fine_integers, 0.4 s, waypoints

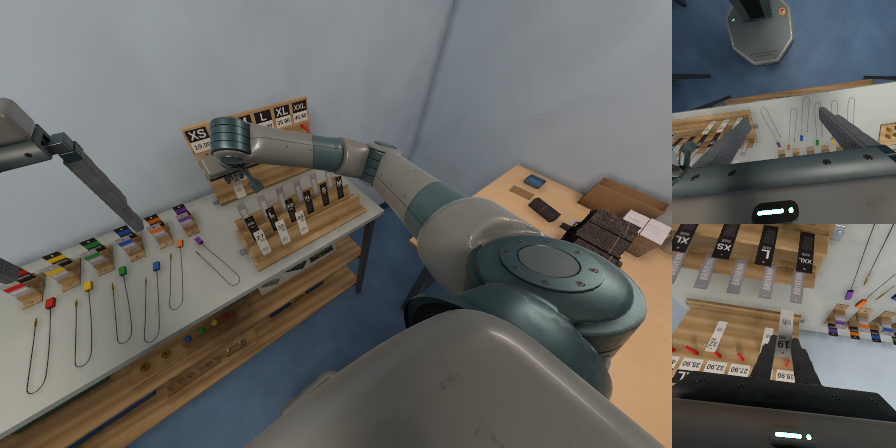R 733 -127 211, 68 -1 -74, 1 100 0, 27. L 473 131 373, 0 0 -100, 0 100 0, 128. Base. Camera 119 -46 620, 53 -39 -75, -60 -80 0
73314,-12679,21115,99,23994,-77,2743,47288,13136,37255,2,-31398,-29,12800,0,0,0

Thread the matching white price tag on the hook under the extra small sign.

78588,-9733,18040,8,23557,5,2445,47298,13187,37244,2,-31392,-6,12800,-11,4,0
